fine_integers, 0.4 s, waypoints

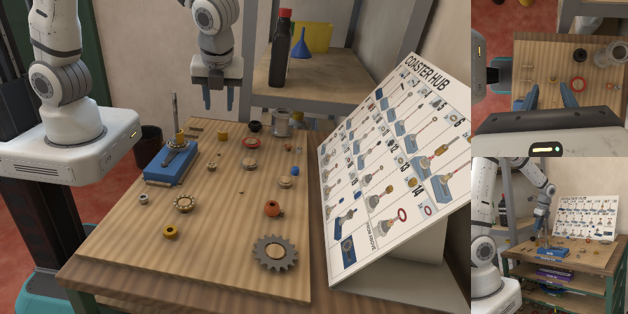R 482 -12 979, -4 33 -94, 99 11 0, 43. Camera 618 -668 1241, -11 84 -52, 99 16 4
48205,-1193,97903,-19202,-21346,-3260,4274

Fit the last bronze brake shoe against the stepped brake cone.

48923,-197,90709,-20826,-20005,-3524,4174
